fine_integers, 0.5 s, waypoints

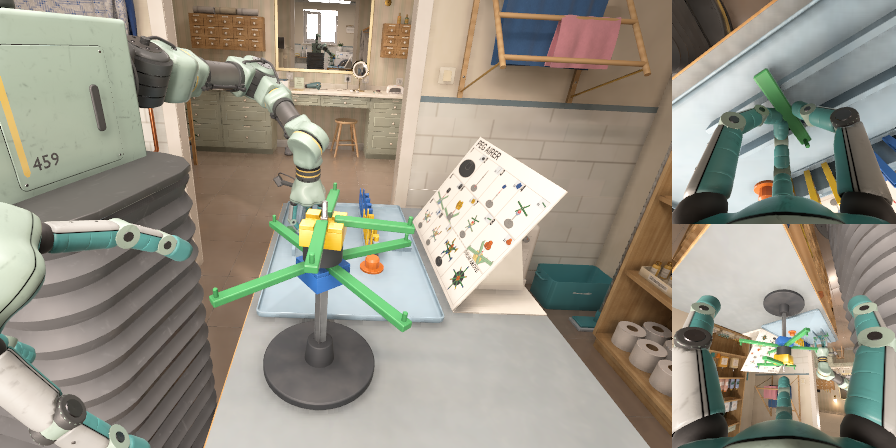R 349 -232 268, 18 55 -82, -70 65 29, 142, tips 0 -82 147, 71 41 146, -71 41 146. L 291 447 33, -3 12 -99, -25 96 12, 8, tips 0 18 145, 6 -7 141, -6 -7 141. Base. Camera 552 -399 471, -19 88 -43, 97 24 5
34939,-23217,26801,-9692,24952,6643,14210,0,-8221,14671,7147,4116,14646,-7139,4133,14616,29055,44712,3310,3885,-30956,-1904,849,0,1832,14508,559,-730,14132,-557,-735,14125,0,0,0

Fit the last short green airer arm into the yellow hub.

34919,-23199,26815,-9687,24949,6654,14210,0,-8285,14673,7128,4052,14637,-7131,4133,14623,29221,43932,14933,2787,-31128,-1894,796,0,-618,13127,-1204,720,12576,1246,716,12594,2,4,1
